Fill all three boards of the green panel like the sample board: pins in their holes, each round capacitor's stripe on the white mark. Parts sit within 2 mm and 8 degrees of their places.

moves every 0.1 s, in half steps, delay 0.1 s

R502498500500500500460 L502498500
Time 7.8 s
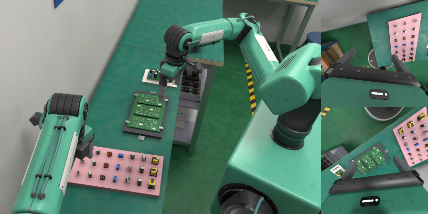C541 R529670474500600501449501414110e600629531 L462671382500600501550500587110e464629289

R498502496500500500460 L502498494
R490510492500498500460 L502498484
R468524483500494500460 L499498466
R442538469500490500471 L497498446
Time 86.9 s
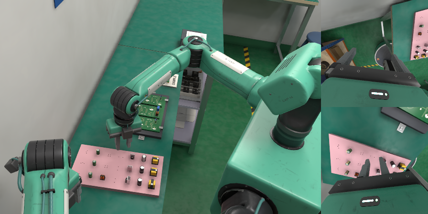C541 R490708439500600502592499538029e549646506 L459671347500600500550500587110e482637259

R448502403498554500500
R461508427498540502500
R477514456500524502500
R492514482500512502500
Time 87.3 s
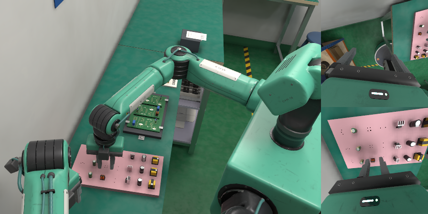C541 R477709415501600502600499494029e534648488 L459671347500600501550500587110e482637259

hold
R502500502
hold
R502498500
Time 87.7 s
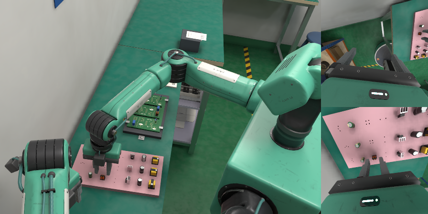C541 R476711413500600502599500489029e532649486 L459671347500600500550500586110e482637259

R502504500
R502512500
R504522502
R504528500
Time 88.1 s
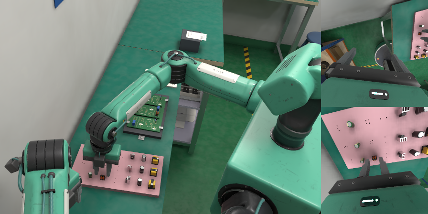C541 R476713413500600502599500489029e532650486 L459671347500600501550500587110e482637259

R502526500
R502518500
R502510502
hold
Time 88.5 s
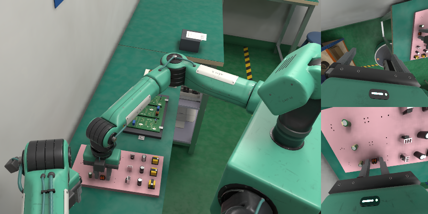C541 R476718413500600502599500489029e532653485 L459671347500600501550500587110e482637259

hold
R502498500500500500471
hold
hold
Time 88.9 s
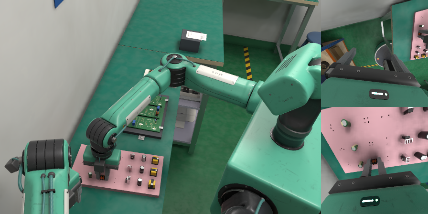C541 R476719413500600502599500489015e532653485 L459671347500600501550500587110e482637259

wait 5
R504498502
hold
R504498502
hold
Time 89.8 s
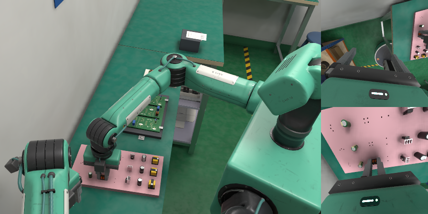C541 R476719413500600502599500489015e532653485 L459671347500600501550500587110e482637259

hold
R504484500
R504468500
R502448502
R504440506500496500500
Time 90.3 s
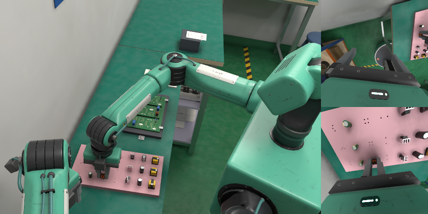C541 R476716413500600502599500489015e532651486 L459671347500600501550500587110e482637259

R510454522500486500500
R517478546500474500500
R525494580498456500500
R534498605498440500500
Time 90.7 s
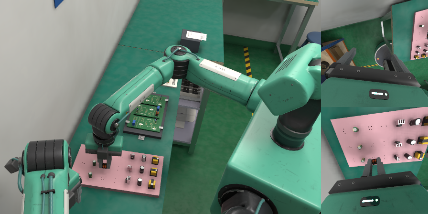C541 R477707418500600502600500499015e535647490 L459671347500600501550500587110e482637259

R540498619500430500500
R542498623502428500500
R542498625502426500500
R542498625500426500500
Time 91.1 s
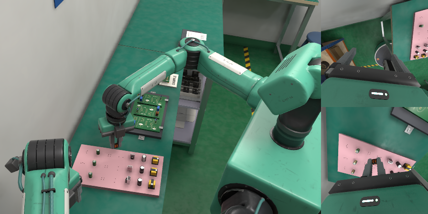C541 R485707442500600501589500546015e550647508 L459671347500600501550500587110e482637259

R542498625500426500500
R540500623502428500500e585492553
R538500619502430500500
R536498609502434500500
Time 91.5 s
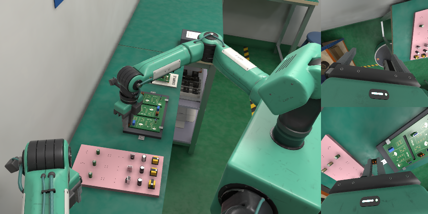C541 R493707469499600501552499585015e570646522 L459671347500600501550500587110e482638259

R529498584500450500500
R521502554500468500500
R510516526502482500500
R504530508
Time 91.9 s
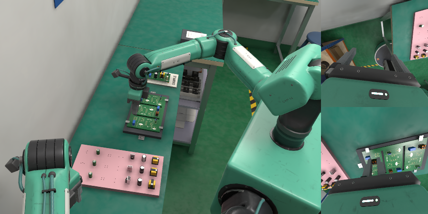C541 R500707487499600501517499598015e583646528 L460671347500600501550500587110e482638259

R500530500
R500524500
R504514500
hold
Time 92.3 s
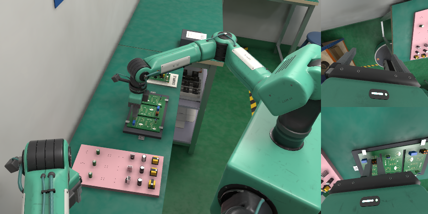C541 R500713488499600502514498599015e583649528 L459671347500600501550500587110e482638259

R502498500
hold
hold
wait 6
R502504498
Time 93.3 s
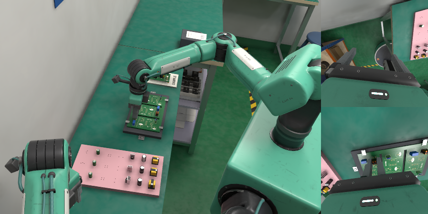C541 R500714488499600502514498599015e583649528 L459671347500600501550500587110e482638259

R502508498
R502508500
R502506500
R502504500
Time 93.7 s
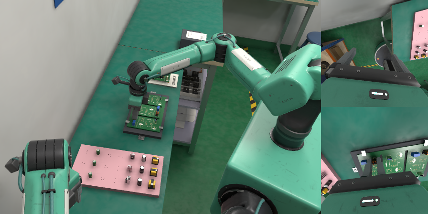C541 R500715488499600502514498599015e583650528 L459671347500600501550500587110e482638259

R502504500
R502506500
R502508500
hold
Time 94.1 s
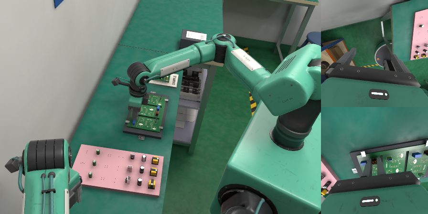C541 R500717488499600502514498599015e583651528 L459671347500600501550500587110e482638259

hold
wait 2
R502500500500500500510
R502500500500500500507
hold
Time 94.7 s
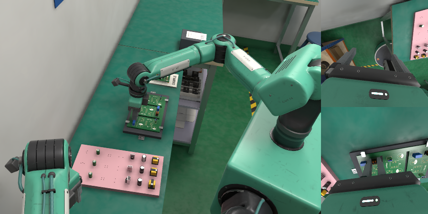C541 R500717488499600502514498599025e583651528 L459671347500600501550500587110e482638259

hold
R502490500
R502476500
R502462498
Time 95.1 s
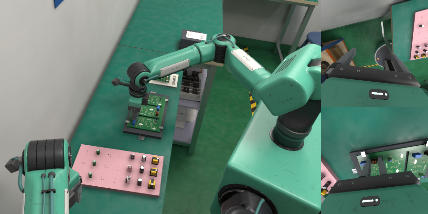C541 R500716488500600502514498599022e583651528 L459671347500600500550500587110e482638259

R500452494
R490458476
R475478444e454484481
R463494415500500500504
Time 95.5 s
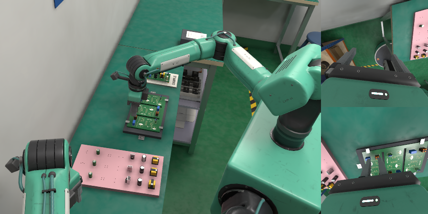C541 R498708484499600502514499599022e582647528 L460671347500600500550500587110e482638259

R452498395500498500500
R448500381
R446498377500498500500
R446498377500498500500
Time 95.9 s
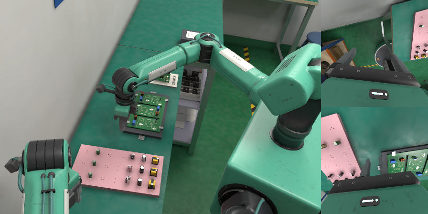C541 R487708461500600502513498599026e564647519 L459671347500600500550500587110e482638259

R446498381
R446498379498498500500
R448498381
R450500385500498502500
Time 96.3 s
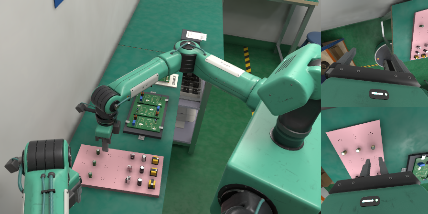C541 R475708435501600502512498599026e544648501 L459671347500600500550500587110e482638259

R454502397500498502500
R465506421
R481514454
R494514480
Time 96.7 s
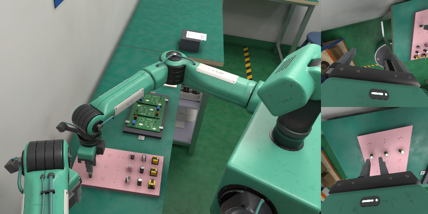C541 R465709415500600502511498599026e530649482 L459671347500600501550500587110e482638259

hold
hold
hold
hold
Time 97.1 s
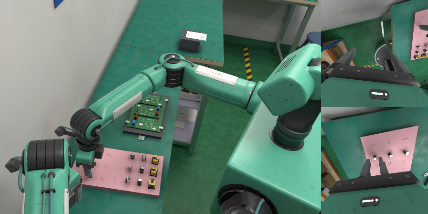C541 R465711413500600502511498599026e529650480 L459671347500600501550500587110e482638259

R502508502
R502518502
R504526502
R504530500
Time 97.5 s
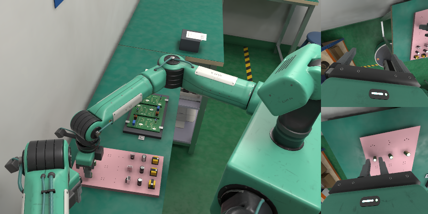C541 R465713414500600502511498599026e529651480 L459671347500600501550500587110e482638259

R504524500
R502514500
hold
hold
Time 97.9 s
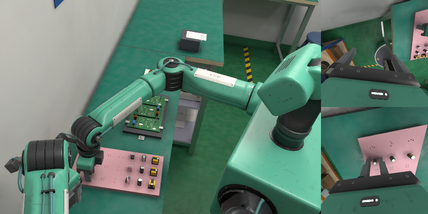C541 R465718414500600502511498599026e529654480 L459671347500600501550500587110e482638259

R502498502500500500474
hold
hold
hold
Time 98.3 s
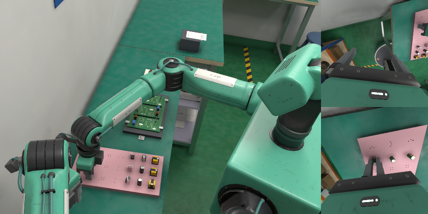C541 R465718414500600502511498599011e529654480 L459671347500600501550500587110e482638259

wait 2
R504486500
R502470500
R502448502
R504438504500496500500
R514454518500484500500
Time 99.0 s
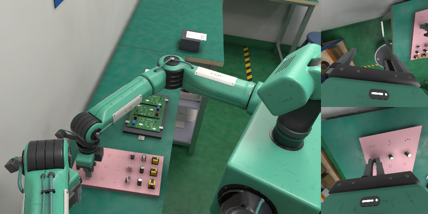C541 R465713414500600502511498599011e529651480 L459671347500600501550500587110e482638259

R525478538500468502500
R541492567498444500500
R555496591498422500500e555494583
R566498605498408500500e567494591
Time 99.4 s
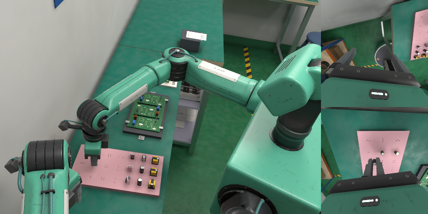C541 R470706421499600502487498599011e534648489 L459671347500600501550500587110e482638259

R568498609500404500500
R568498609500404500500
R568498609500404500500
R568498611500402498500
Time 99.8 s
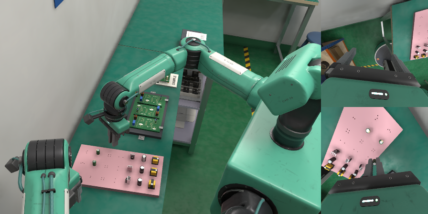C541 R483706444499600500426499568011e551647509 L459671347500600501550500587110e482638259

R568498611502402498500
R570500611502402500500
R568500609500402500500
R568498611500402500500e601496542
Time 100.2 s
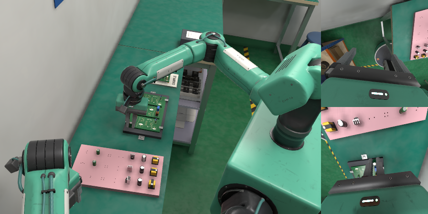C541 R498706468499600500400499503011e573647524 L459671347500600501550500587110e482638259

R566498609502404500500e601494536
R568498611502402500500e604498530
R568500609502402500500e598502522
R566500607502404500500e596502516
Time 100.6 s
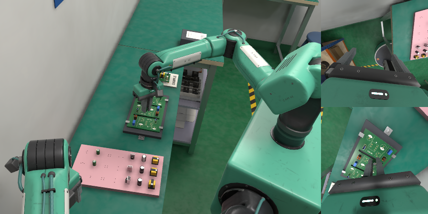C541 R512706491500600500423500436011e596646532 L459671347500600501550500587110e482637259

R560498599502412500500e580498509
R545498575502432500500
R531500550502454500500
R516516524502476500500
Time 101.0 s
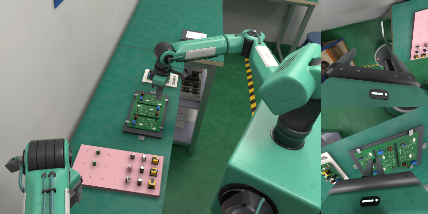C541 R524706512500600500475500403011e614646535 L460671348500600500550500587110e482638259

R506530508500490500500
R502530500
R502524498
R502514498
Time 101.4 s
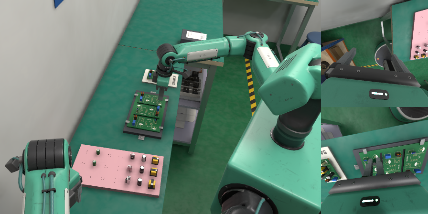C541 R526711515500600500486500401011e617648535 L459671348500600500550500587110e482638259

hold
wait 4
R500498498
hold
hold
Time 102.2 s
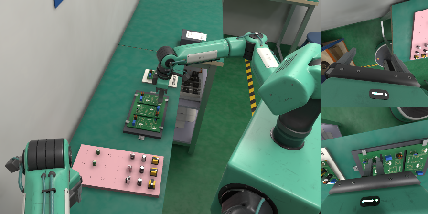C541 R526713515500600500486500401011e617649535 L460671348500600500550500587110e482638259

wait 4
R502502498
R502508498
R502510498
R502506498
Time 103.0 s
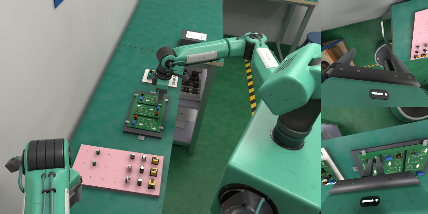C541 R526714515500600500486500401011e617649535 L460671347500600500550500587110e482638259

R502504498
R502504500
R502506500
R502506500
